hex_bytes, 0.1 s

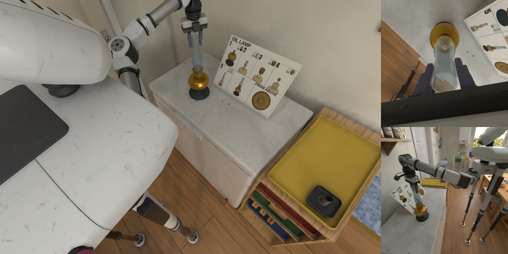R -20 487 838, 1 100 0, 97 -1 25, 39. Base. Camera 818, -8 82 57, 100 9 0

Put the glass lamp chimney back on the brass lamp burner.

8008008008008008006B8800800800
